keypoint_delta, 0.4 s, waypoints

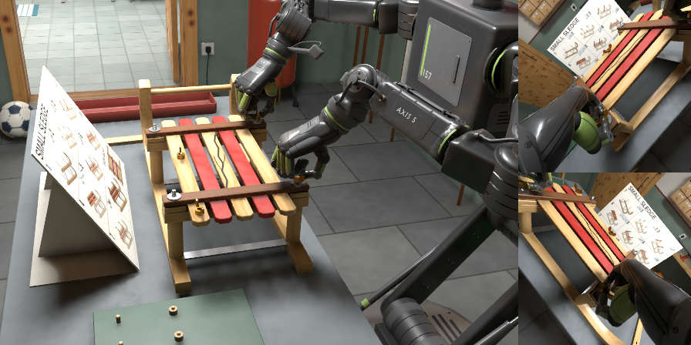R 14 544 1202, 0 100 1, -81 1 -59, 4, tips 17 32 106, 18 58 108, 7 43 73, -10 40 65, -22 39 59. L 91 544 934, 0 100 0, 100 0 -3, 4, tips 17 -32 106, 18 -59 108, 7 -43 74, -10 -40 66, -21 -39 60. Base. Camera 703, 2 49 87, 100 -4 0

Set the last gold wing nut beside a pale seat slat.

R500497500497500497504500502t501506498i501493497m500500496r500500496l501501496 L500497500495501500504501500t501496498i501506498m500500495r500500495l501500497 B500500500
